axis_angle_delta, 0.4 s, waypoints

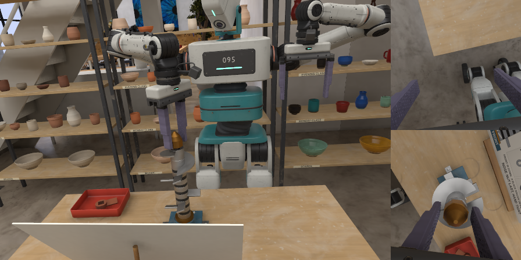R 535 -150 300, 0 0 -100, 86 -50 0, 52. L 300 249 358, 0 0 -100, 0 -100 0, 128. Base. Camera 1204 22 587, -92 -16 -35, -14 99 -8

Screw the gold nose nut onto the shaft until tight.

right position: 0.1 0.0 0.0; rotation: 0.00 0.00 1.00 20.6
left position: 0.0 0.0 0.0
base: 0.0 0.0 0.0
